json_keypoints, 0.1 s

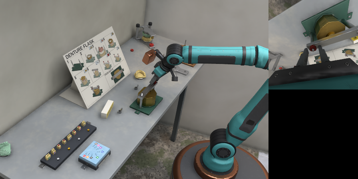R 437 225 112, 42 5 -91, -11 99 0, 35. Camera -508 1388 1142, 55 -59 -59, -69 -72 8
{"arm": {"points": [386.4, 219.3, 220.9, 439.9, 197.6, 112.2, 433.7, 251.8, 112.1]}}

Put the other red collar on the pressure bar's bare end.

{"arm": {"points": [384.8, 218.0, 236.8, 438.3, 196.3, 128.1, 432.1, 250.5, 128.0]}}
